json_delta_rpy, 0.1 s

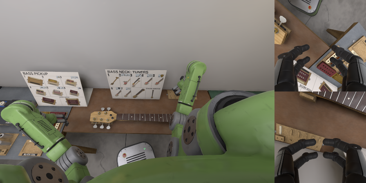R 398 -436 147, 1 1 -100, -4 100 1, 14, tips 18 -16 130, 18 14 130, -18 14 130, -18 -14 130. L 386 411 139, 0 0 -100, -39 92 0, 55, tips 19 36 147, 18 -36 147, -18 -36 147, -18 35 147. Base. Head -16 57. Camera 100 -19 786, 52 -15 -84, -28 -96 0

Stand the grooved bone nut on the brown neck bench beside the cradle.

{"right": {"position": {"x": -1.3, "y": -23.7, "z": -6.7}, "rotation": {"roll": -0.2, "pitch": 0.2, "yaw": -3.4}, "thumb": {"thumb_x": 0.0, "thumb_y": -0.5, "thumb_z": 0.9}, "index": {"index_x": 0.0, "index_y": 3.8, "index_z": 1.5}, "middle": {"middle_x": 0.0, "middle_y": 3.3, "middle_z": 1.5}, "ring": {"ring_x": 0.0, "ring_y": -3.3, "ring_z": 1.6}}}
